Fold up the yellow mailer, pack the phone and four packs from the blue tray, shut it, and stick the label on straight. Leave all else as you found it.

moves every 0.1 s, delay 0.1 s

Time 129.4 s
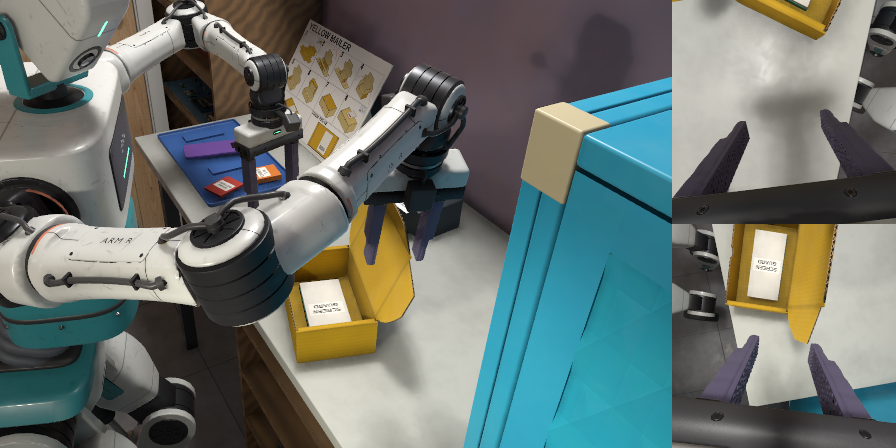C535 R522636424493598520598503520060e479588355 L468670518501600499433500426087e414601577

L469503560501482501500e435512516
L468504559500482501500
L468503559500481501500
L469503560501481501500
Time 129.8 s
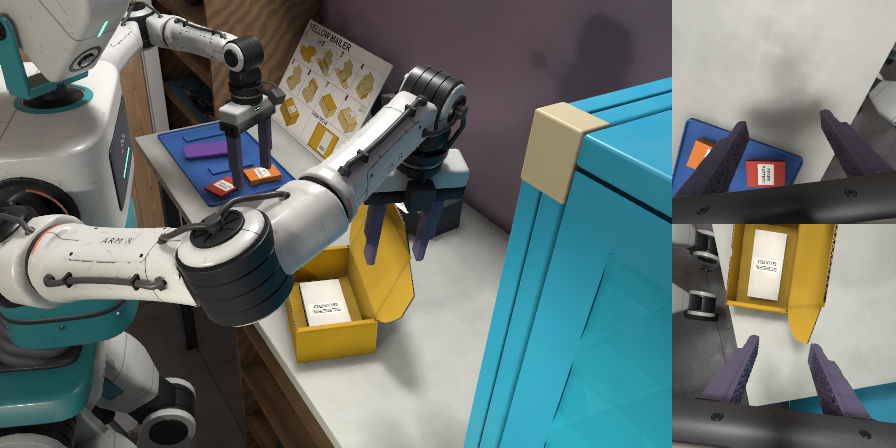C535 R522636424493598520598503520060e479588355 L455671544501600499456500410087e385608582

L469503560501481501500
L468503561501481501500
L468503561501481501500
L468503560501481501500e470511489
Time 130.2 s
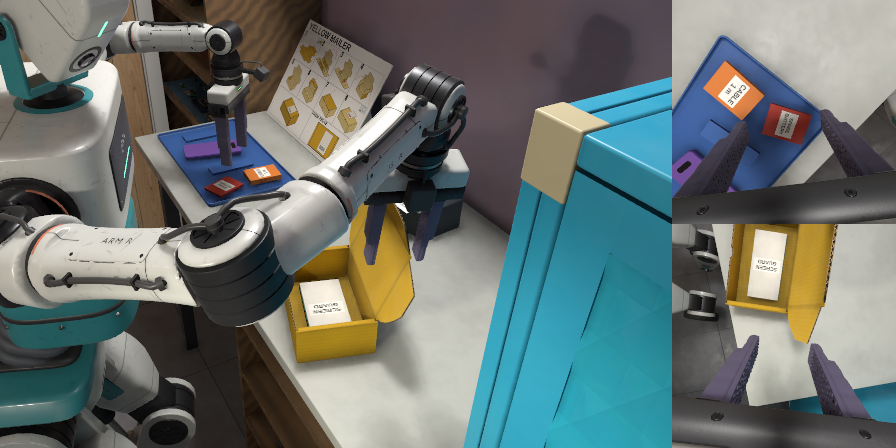C535 R522636424493598520598503520060e479588355 L441672571501600499484499401087e364613578

L468503561501481501500e478509491
L468503560501482501500e482505492
L468503560501482501500e490504495
L469503561501481501500e494501497
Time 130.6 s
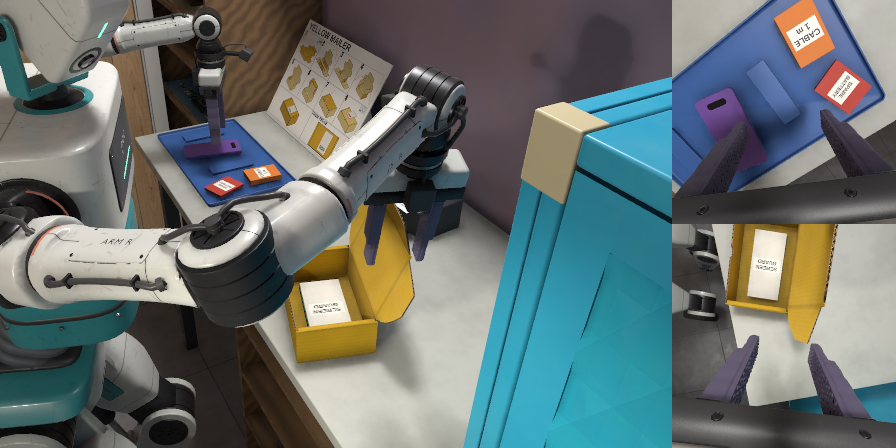C535 R522636424493598520598503520060e479588355 L430673594501600499509499400087e357616575

L473504551501484501500e498500499
L485502527501491501500
L495500509
L499500502
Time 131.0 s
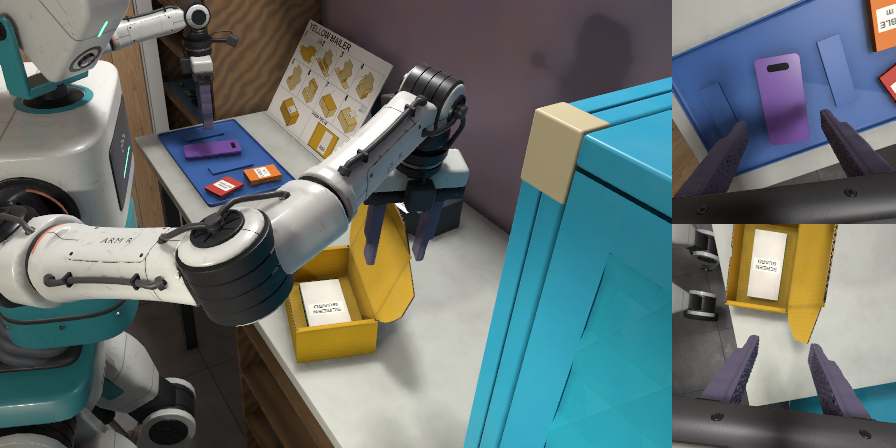C535 R522636424493598520598503520060e479588355 L419674614501600499530498405087e356616575

hold
hold
hold
hold
hold
